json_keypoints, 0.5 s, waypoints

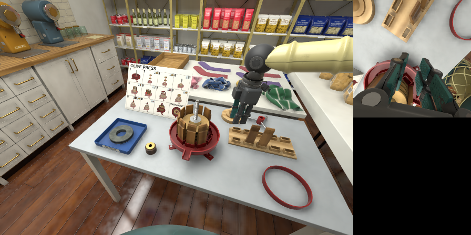R 629 -148 973, 1 1 -100, -98 -18 -1, 27. Head 11 40. Camera 134 15 1353, 75 14 -64, 19 -98 0
{"arm": {"points": [628.6, -150.1, 1092.7, 652.5, -144.1, 973.0, 606.5, -152.7, 972.5]}, "head": [0.186, 0.698]}

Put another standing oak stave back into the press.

{"arm": {"points": [677.1, -246.2, 1065.7, 700.9, -247.7, 945.5, 651.3, -244.3, 945.9]}, "head": [0.189, 0.696]}
